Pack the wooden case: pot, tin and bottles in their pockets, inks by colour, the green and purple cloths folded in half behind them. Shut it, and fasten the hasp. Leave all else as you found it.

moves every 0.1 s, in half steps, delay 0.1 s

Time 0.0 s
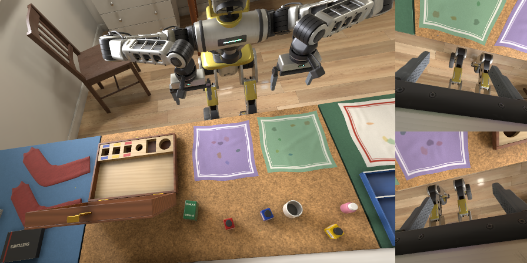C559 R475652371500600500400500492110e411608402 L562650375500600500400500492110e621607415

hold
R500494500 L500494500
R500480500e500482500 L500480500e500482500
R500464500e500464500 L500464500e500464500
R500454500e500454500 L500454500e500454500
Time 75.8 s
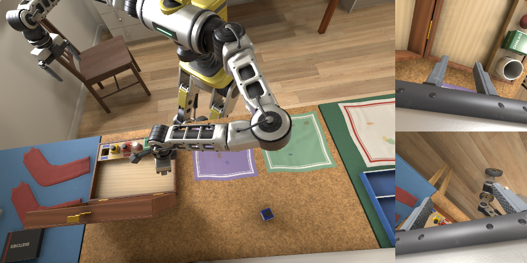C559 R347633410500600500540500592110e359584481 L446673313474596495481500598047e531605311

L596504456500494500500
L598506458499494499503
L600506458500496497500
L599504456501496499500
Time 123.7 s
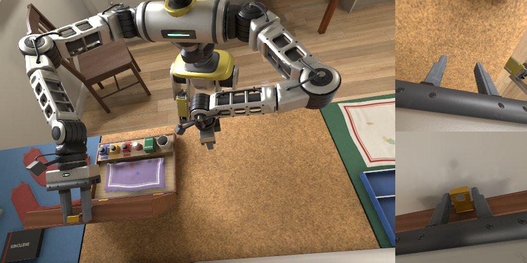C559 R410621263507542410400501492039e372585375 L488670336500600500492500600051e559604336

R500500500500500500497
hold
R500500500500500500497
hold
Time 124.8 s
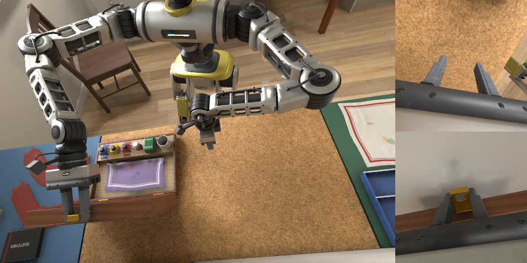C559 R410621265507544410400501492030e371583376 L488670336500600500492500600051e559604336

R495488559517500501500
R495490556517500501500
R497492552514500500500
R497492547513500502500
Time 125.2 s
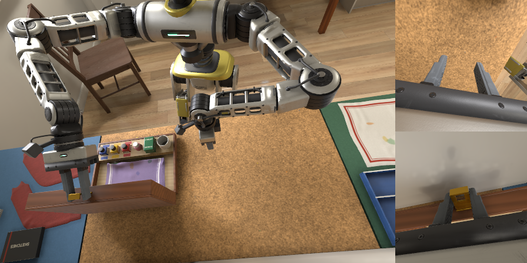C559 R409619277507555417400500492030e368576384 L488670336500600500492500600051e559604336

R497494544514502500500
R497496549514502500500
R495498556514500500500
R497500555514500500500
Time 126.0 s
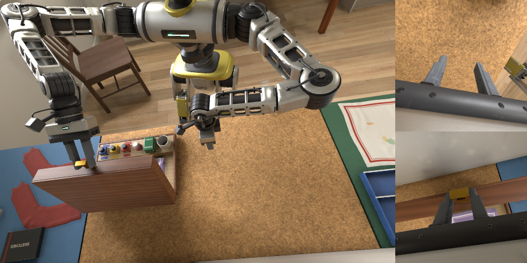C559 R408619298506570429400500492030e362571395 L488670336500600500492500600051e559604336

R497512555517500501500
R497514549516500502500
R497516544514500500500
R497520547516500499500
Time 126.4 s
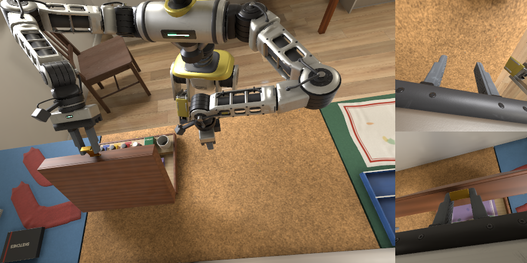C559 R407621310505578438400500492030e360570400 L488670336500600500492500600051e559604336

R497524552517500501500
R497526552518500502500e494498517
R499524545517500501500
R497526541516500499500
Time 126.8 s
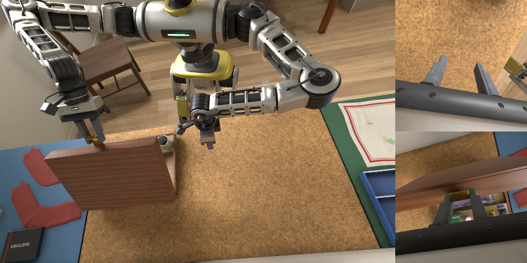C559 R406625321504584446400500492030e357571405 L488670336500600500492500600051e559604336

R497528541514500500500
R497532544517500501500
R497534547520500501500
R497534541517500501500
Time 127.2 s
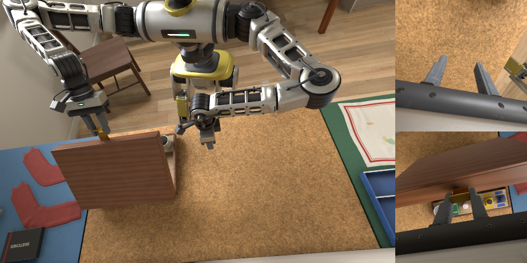C559 R405631330504589455400500492030e355573408 L488670336500600500492500600051e559604336

R499534537514500500500
R497538535517500501500
R499542537518500499500
R499546534517500501500e493522496
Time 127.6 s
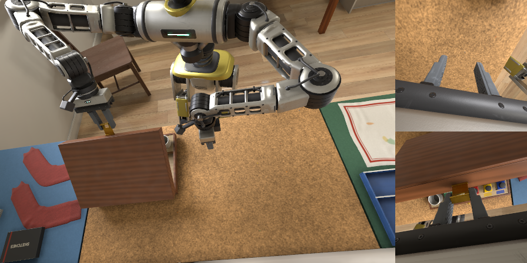C559 R404637339503594465400500492030e354575410 L488670336500600500492500600051e559604336

R499546531517500501500
R501542527514500500500
R499540525514500500500
R499544525513500499500e493528493
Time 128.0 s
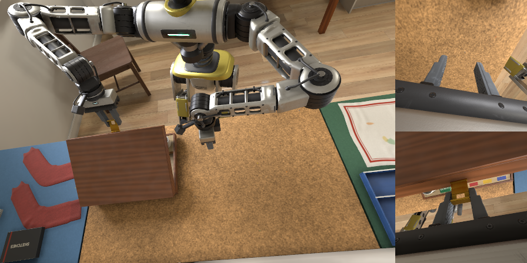C559 R404646347501597476400500493030e352579410 L488670336501600500492500600051e559604336

R501548527514500500500e493530490
R501546524514500500500
R501542518511500500500
R501542518511500500500
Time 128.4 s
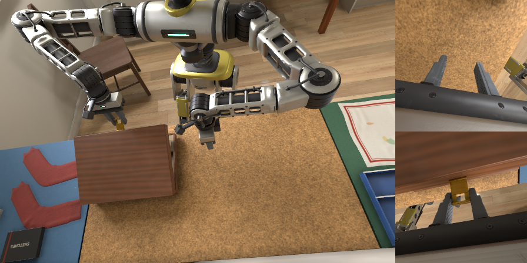C559 R403655354501599486400500493030e351584409 L487670336501600500492500600051e559605336

R501546518513500499500
R501550518514500500500e499530482
R501548516514500500500
R501546513513500499500
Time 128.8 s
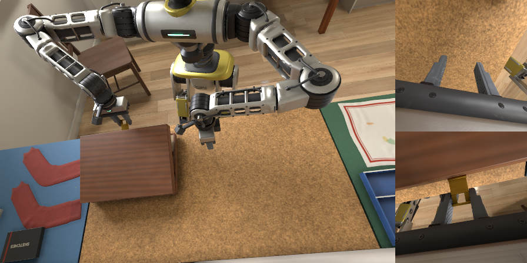C559 R403665359500600495400500492030e351588406 L488670336500600500492500600051e559604336

R501542510511500500500
R501544507511500500500e505524476
R501546507511500500500e502534482
R501544504510500499500e503530483
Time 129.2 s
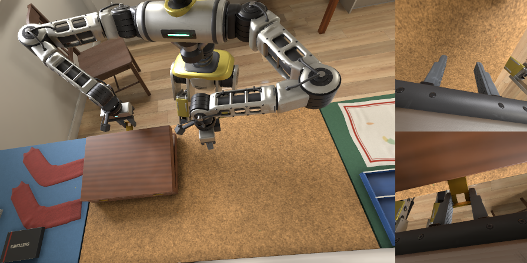C559 R403675362500600505400500492030e351593402 L488670336500600500492500600051e559604336

R501536501508500500500e506518480
R503532500506500500500e508510479
R501532499504500499500
R503530497504500499500
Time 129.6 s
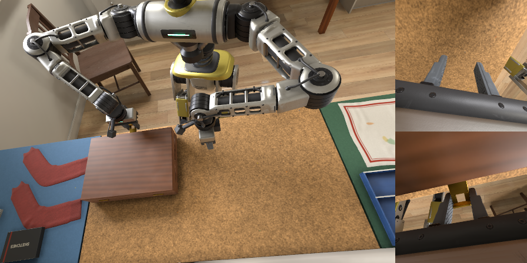C559 R403683364499599512400500492030e352597398 L488670336501600500492500600051e559604336

R502526496
R502518496
hold
hold
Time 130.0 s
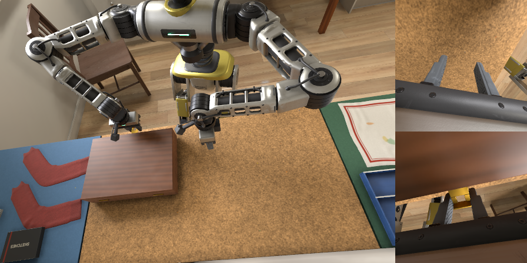C559 R403688364499599514400500492030e353600396 L488670336500600500492500600051e559604336

hold
R502504496500500500510
hold
hold
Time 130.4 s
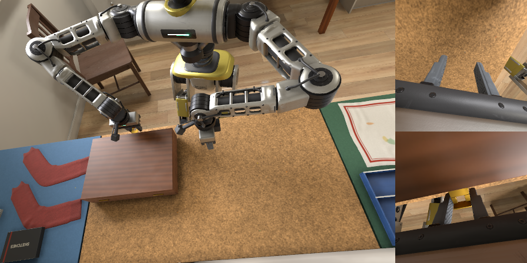C559 R403688364499599514400500493040e353600396 L488670336500600500492500600051e559604336

hold
R500492497499500499500
R502478493
R502464490497500500500
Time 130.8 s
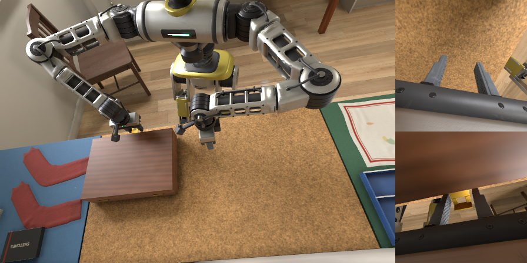C559 R403688364499599514400500493040e353600396 L488670336500600500492500600051e559604336

R502454487496500501500
R502456487
R502464490497500500500
R502478493
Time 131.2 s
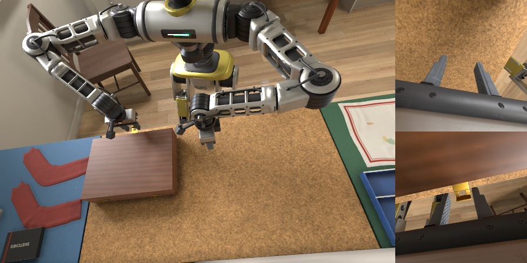C559 R403679361499599511400500493040e353596397 L488670336500600500492500600051e559604336

R500490497
hold
hold
R500500500500500500460
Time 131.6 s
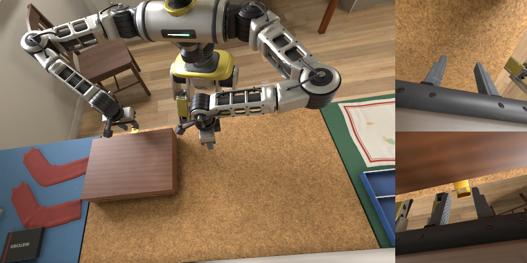C559 R403676360499599511400500492040e353595398 L488670336500600500492500600051e559604336

hold
hold
hold
R500508500
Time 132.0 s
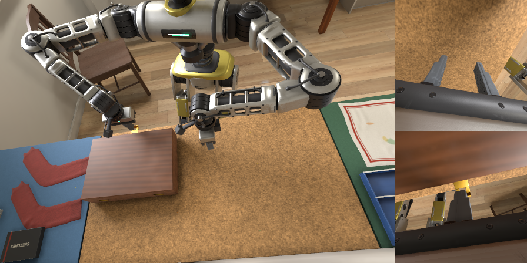C559 R403676360499599511400500492000e353595398 L488670336500600500492500600051e559604336

R500522500
R500530500499502499500
R500528500494500500500
R499522501492500500500
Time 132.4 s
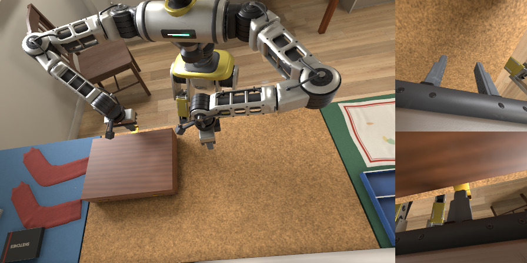C559 R403680360500599510400500493000e353597397 L488670336500600500492500600051e559604336

R500514503489500500500
R500510503487500498500e495498513
R500510503487500498500e495498513
R500510500487500498500e494512517
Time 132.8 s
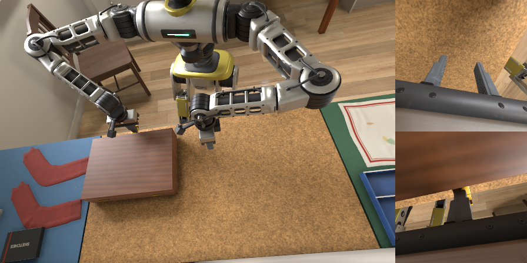C559 R403684361500600503400500493000e352598399 L488670336500600500492500600051e559604336

R500512500487500498500e494516517
R501512499489500500500e492516515
R502512496487500501500e492520515
R502512493489500500500
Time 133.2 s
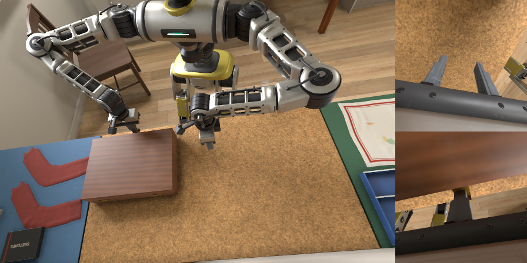C559 R403686361501600493400500493000e350600403 L488670336500600500492500600051e559604336

R499510487487500498500
R501508483
R502508484
R500504486497500500500
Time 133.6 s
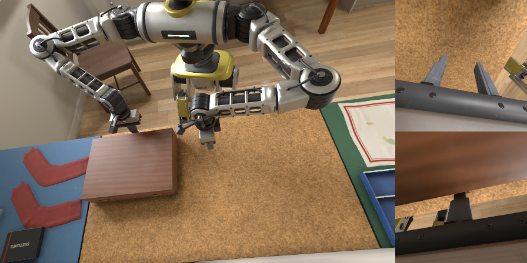C559 R404688358502599485400501493000e350603404 L488670336500600500492500600051e559605336

R500500492
hold
hold
hold
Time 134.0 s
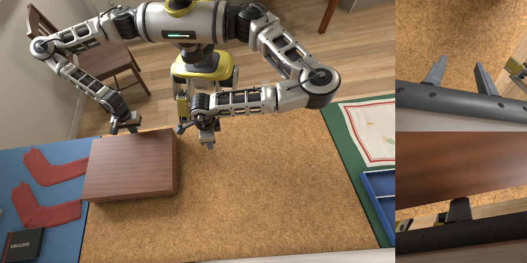C559 R404689358502599485400501493000e350604404 L488670336500600500492500600051e559605336

R498482504500500500510
R498464516500500500530
R498440524507500502500
R498422521513500502530
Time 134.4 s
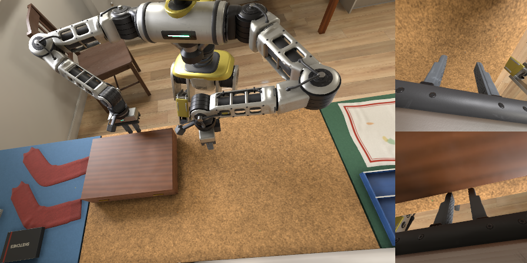C559 R404684360502599486400501493030e349602406 L488670336500600500492500600051e559605336

R499412517517500501500
R498416516517500501512
R498434513514500500500
R500456508510500502500e503476497
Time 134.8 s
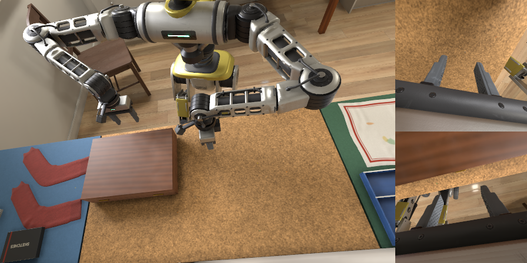C559 R403666363501600497400501493070e348596410 L488670336500600500492500600051e559605336

R500478503
R500492500
hold
hold
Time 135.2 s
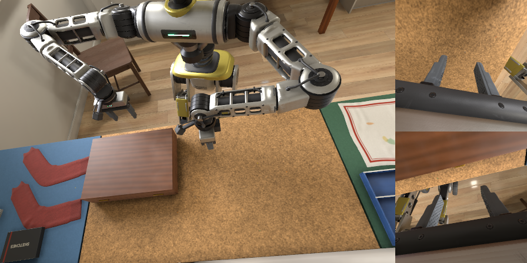C559 R403661364500600500400500493070e349593410 L488670336500600500492500600051e559605336

hold
hold
hold
hold
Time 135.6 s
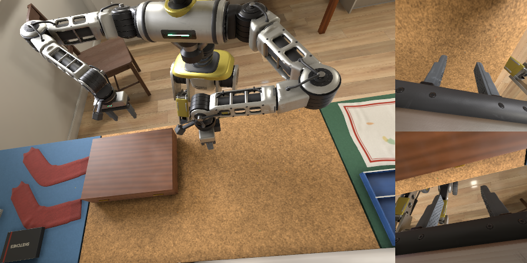C559 R403661364500600500400500493070e349593410 L488670336500600500492500600051e559605336

hold
hold
hold
hold
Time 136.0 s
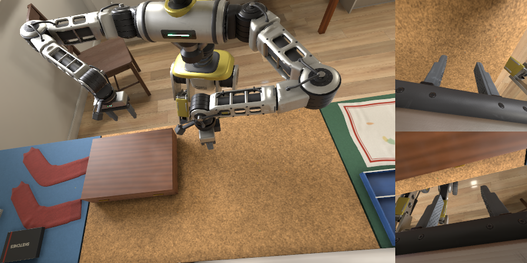C559 R403661364500600500400500493070e349593410 L488670336500600500492500600051e559605336

done
